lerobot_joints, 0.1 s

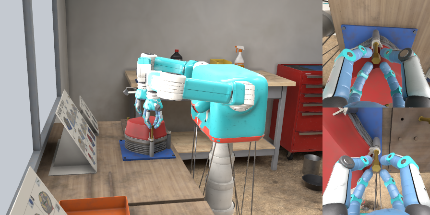R joints 87 53 -72 118 96 -88 -141, 381 -146 979, 0 1 -100, -72 -69 0, 22, tips 0 -18 123, 18 0 123, 0 18 123, -18 0 123. L joints 96 39 -78 112 -82 84 141, 366 61 981, 1 0 -100, 66 75 0, 22, tips 0 18 123, 18 0 123, 0 -18 123, -18 0 123. Torso joints 428. Base. Camera 600 1528 1469, -18 -95 -26, -98 17 3
{"right_j1.pos": 87.2, "right_j2.pos": 52.7, "right_j3.pos": -71.7, "right_j4.pos": 118.2, "right_j5.pos": 96.2, "right_j6.pos": -88.2, "right_j7.pos": -140.6, "right_grip.pos": 18, "right_thumb_x.pos": 0.0, "right_thumb_y.pos": -17.8, "right_thumb_z.pos": 123.1, "right_index_x.pos": 18.3, "right_index_y.pos": 0.0, "right_index_z.pos": 122.8, "right_middle_x.pos": 0.0, "right_middle_y.pos": 17.6, "right_middle_z.pos": 123.0, "right_ring_x.pos": -17.6, "right_ring_y.pos": 0.0, "right_ring_z.pos": 122.8, "left_j1.pos": 96.2, "left_j2.pos": 39.1, "left_j3.pos": -77.6, "left_j4.pos": 112.4, "left_j5.pos": -81.7, "left_j6.pos": 83.9, "left_j7.pos": 141.1, "left_grip.pos": 17, "left_thumb_x.pos": 0.0, "left_thumb_y.pos": 17.9, "left_thumb_z.pos": 123.1, "left_index_x.pos": 17.9, "left_index_y.pos": 0.0, "left_index_z.pos": 123.5, "left_middle_x.pos": 0.0, "left_middle_y.pos": -17.6, "left_middle_z.pos": 123.1, "left_ring_x.pos": -17.8, "left_ring_y.pos": 0.0, "left_ring_z.pos": 123.3, "t1.pos": 427.6, "forward.pos": 0.0, "left.pos": 0.0, "turn_left.pos": 0.0}

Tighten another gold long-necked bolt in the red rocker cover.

{"right_j1.pos": 88.1, "right_j2.pos": 53.1, "right_j3.pos": -72.1, "right_j4.pos": 118.1, "right_j5.pos": 97.2, "right_j6.pos": -88.0, "right_j7.pos": -156.9, "right_grip.pos": 18, "right_thumb_x.pos": 0.0, "right_thumb_y.pos": -17.9, "right_thumb_z.pos": 123.1, "right_index_x.pos": 18.4, "right_index_y.pos": 0.0, "right_index_z.pos": 122.8, "right_middle_x.pos": 0.0, "right_middle_y.pos": 17.7, "right_middle_z.pos": 123.0, "right_ring_x.pos": -17.8, "right_ring_y.pos": 0.0, "right_ring_z.pos": 122.8, "left_j1.pos": 97.1, "left_j2.pos": 39.3, "left_j3.pos": -78.0, "left_j4.pos": 112.5, "left_j5.pos": -81.0, "left_j6.pos": 83.6, "left_j7.pos": 156.6, "left_grip.pos": 18, "left_thumb_x.pos": 0.0, "left_thumb_y.pos": 18.7, "left_thumb_z.pos": 123.1, "left_index_x.pos": 17.6, "left_index_y.pos": 0.0, "left_index_z.pos": 123.6, "left_middle_x.pos": 0.0, "left_middle_y.pos": -18.2, "left_middle_z.pos": 123.1, "left_ring_x.pos": -17.9, "left_ring_y.pos": 0.0, "left_ring_z.pos": 123.2, "t1.pos": 424.1, "forward.pos": 0.0, "left.pos": 0.0, "turn_left.pos": 0.0}
